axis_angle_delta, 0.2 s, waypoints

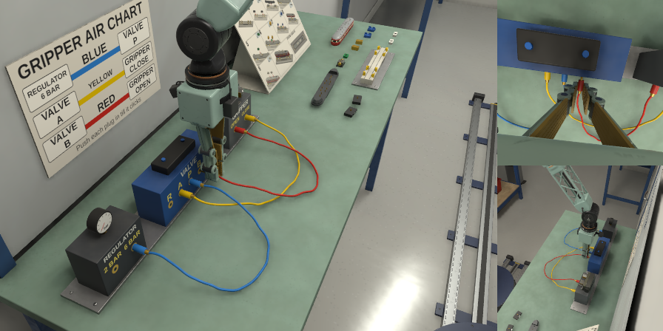R 638 -570 74, 0 1 -100, -78 -62 0, 13. Base. Camera 916 181 750, -34 -69 -64, -90 44 0

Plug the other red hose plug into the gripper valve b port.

position: 1.1 -1.4 0.0; rotation: -0.39 -0.43 0.82 0.8; gripper: 0.0
base: 0.0 0.0 0.0
